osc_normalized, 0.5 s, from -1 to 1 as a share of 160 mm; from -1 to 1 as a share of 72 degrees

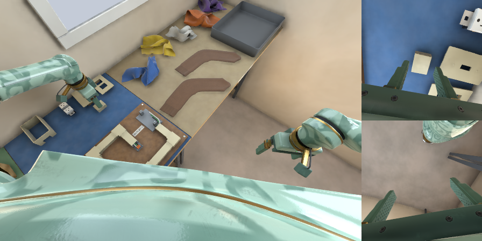R 277 -299 114, -1 0 -100, 0 100 0, 110. L 430 446 52, 0 0 -100, 52 85 0, 51. Base. Camera 92 9 645, 45 6 -89, 14 -99 0

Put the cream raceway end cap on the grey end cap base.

[0.000, 0.000, 0.000, 0.000, 0.000, 0.000, -1.00, -0.004, 0.000, -0.173, 0.000, 0.000, 0.000, 0.08, 0.000, 0.000, 0.000]
